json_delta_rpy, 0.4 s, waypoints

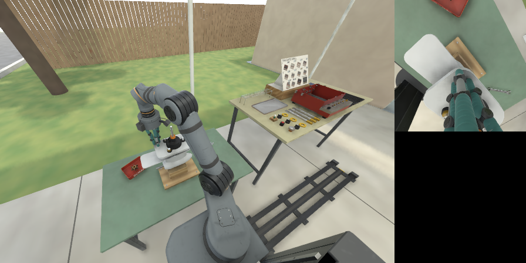R 580 103 314, 1 0 -100, 100 7 1, 18. Base. Camera 15 131 864, 66 -34 -67, -45 -89 0

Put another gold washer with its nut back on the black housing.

{"arm": {"position": {"x": 0.5, "y": -5.7, "z": 22.0}, "rotation": {"roll": 0.1, "pitch": 0.0, "yaw": -7.0}, "grip": 0.08}, "base": {"forward": 0.0, "left": -0.1, "turn_left": 0.0}}
